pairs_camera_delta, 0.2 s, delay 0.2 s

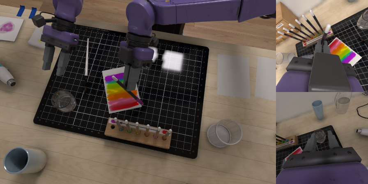R -265 -73 635, -31 92 24, -93 -35 15, 39. L -26 -20 609, -20 90 39, -68 -41 61, 8. Base. Camera 1499, -2 -34 -94

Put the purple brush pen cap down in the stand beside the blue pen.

R: position x=+0 y=+0 z=+0 | L: position x=-28 y=+17 z=-15 rotation rx=+0.9 ry=-18.5 rz=-8.1 grip=-8
